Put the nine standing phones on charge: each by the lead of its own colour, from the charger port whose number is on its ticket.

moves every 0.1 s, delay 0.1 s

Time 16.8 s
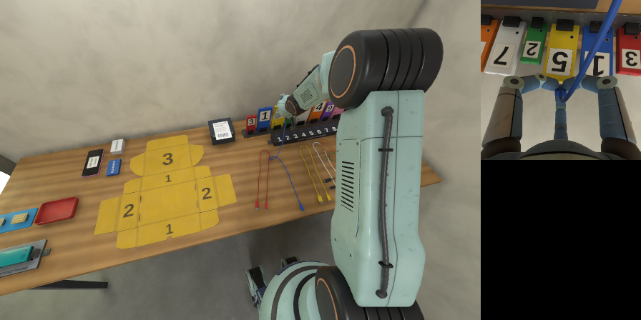C554 R545639421499574567404481520009t500488631i510506631m488507632e545534316

R497514489484507483500t500504498
R497517491480509481500t500505497i493496496m509495492
R498516492476509485500t500506497i492495495m511494491
R497517491471507494500t500507496i491494494m512493490
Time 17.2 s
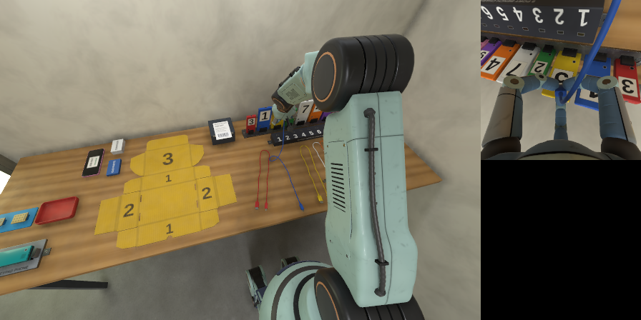C554 R546645416523587544406509532008t500488631i510506631m488507632e538539320

R497518491467505502500
R497521493467502510500i491495494
R498526496470498518500
R498528500478497518500
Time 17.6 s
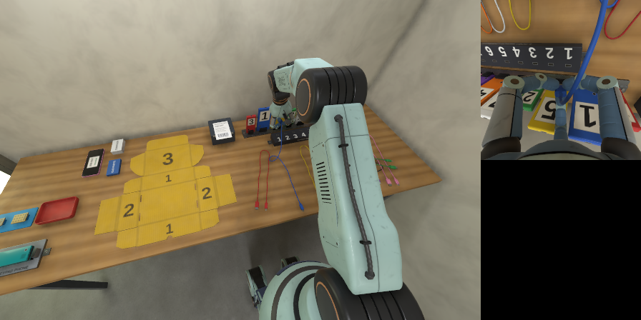C554 R544654412513599500405512529008t500488631i510506631m489506632e541560332

R498528505489498511500
R498522506t500505497i493496496m511494491
R499512503500500501500t500504499i495497498m509495493
R500503501t500504498
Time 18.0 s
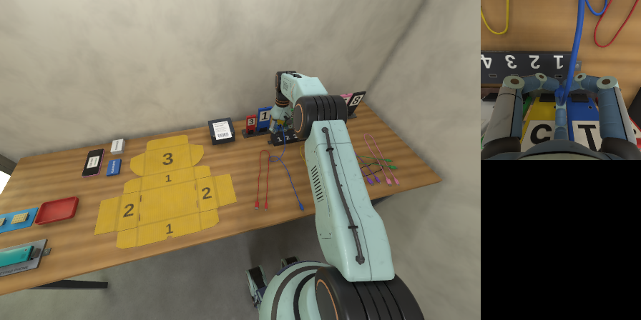C554 R543663414503599490404506527008t500488631i510506631m489506632e544575337

Ri495497497
Rm509495492
hold
R501501500
R503506498499500501500
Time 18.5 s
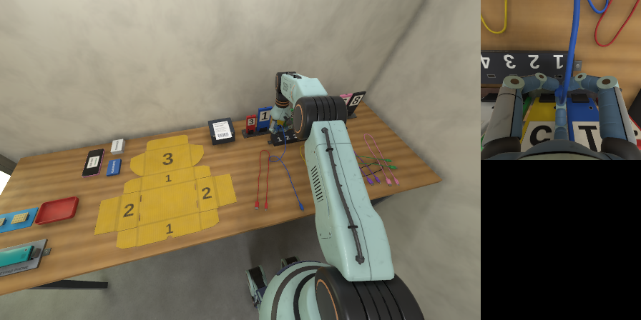C554 R543663414503599490404505527008t500488631i510506631m489507632e544575338

R504512495497499502500
R503512496497499502500
R502510499
R500507500
